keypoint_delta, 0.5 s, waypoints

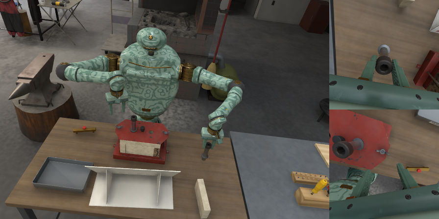R -178 830 970, 0 100 0, -90 0 -43, 58. L 339 920 836, 1 100 1, -100 1 5, 33. Base. Camera 1108, 7 63 77, 99 -10 0

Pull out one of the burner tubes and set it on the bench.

R571478481512500472489501527 L541567488510500498489500499 B500500500
